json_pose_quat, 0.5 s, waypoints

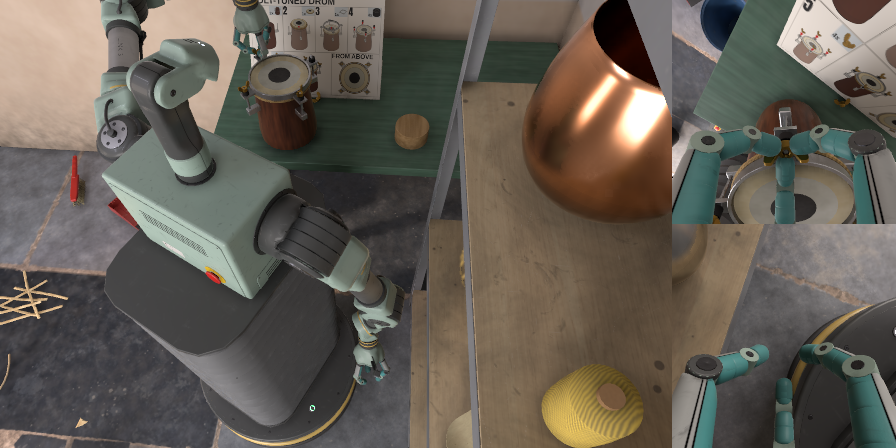R 88 -314 333, -34 -25 -91, -28 95 -15, 36, tips 0 -26 146, 22 13 147, -22 13 147. L 550 329 988, 0 0 -100, 100 4 0, 11, tips 0 15 131, 10 -6 131, -13 -6 130. Base. Camera -249 -478 1839, 43 31 -85, 53 -85 -4
{"right": {"position": [0.088, -0.314, 0.333], "rotation": [0.187, 0.125, -0.969, 0.103], "gripper": 0.036, "thumb": [0.000, -0.026, 0.146], "index": [0.022, 0.013, 0.147], "middle": [-0.022, 0.013, 0.147]}, "left": {"position": [0.550, 0.329, 0.988], "rotation": [0.000, -0.695, -0.719, 0.003], "gripper": 0.011, "thumb": [0.000, 0.015, 0.131], "index": [0.010, -0.006, 0.131], "middle": [-0.013, -0.006, 0.130]}, "base": [0.000, 0.000, 0.000]}

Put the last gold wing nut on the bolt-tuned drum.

{"right": {"thumb": [0.000, -0.026, 0.147], "index": [0.023, 0.013, 0.147]}, "left": {"position": [0.553, 0.329, 0.988], "rotation": [0.001, -0.943, -0.332, 0.001], "gripper": 0.000, "thumb": [0.000, 0.004, 0.123], "index": [-0.004, 0.003, 0.117], "middle": [0.004, 0.002, 0.117]}}
